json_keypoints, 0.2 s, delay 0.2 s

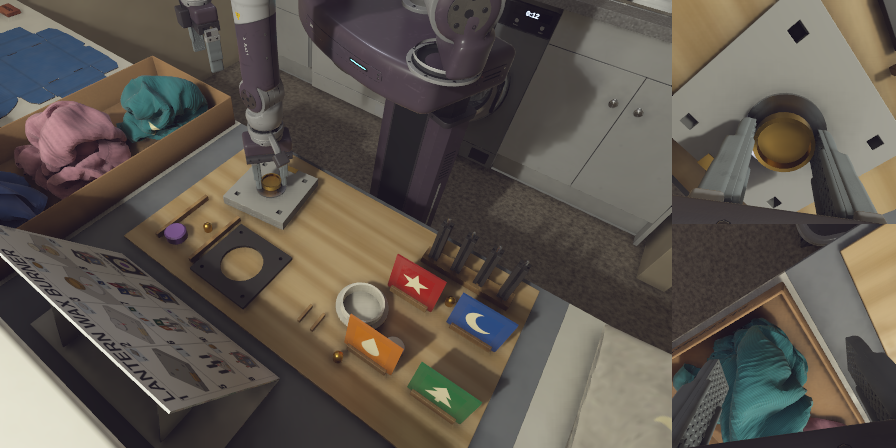R 313 -289 206, 0 0 -100, 0 100 0, 94. L 319 11 60, 0 1 -100, 94 -34 -1, 45. Base. Camera 595 617 720, -39 -50 -78, -83 56 6
{"right": {"points": [312.9, -288.7, 325.9, 312.7, -345.8, 205.9, 312.7, -231.8, 205.8]}, "left": {"points": [319.1, 9.8, 179.8, 349.3, -0.4, 59.7, 288.2, 21.6, 60.0]}, "base": [0.0, 0.0, 0.000]}

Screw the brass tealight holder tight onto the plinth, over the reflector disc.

{"right": {"points": [313.1, -288.7, 325.7, 313.0, -345.9, 205.8, 313.1, -231.9, 205.6]}, "left": {"points": [318.8, 9.8, 180.1, 342.9, -7.2, 59.9, 293.7, 28.0, 60.3]}, "base": [0.2, 0.0, 0.000]}
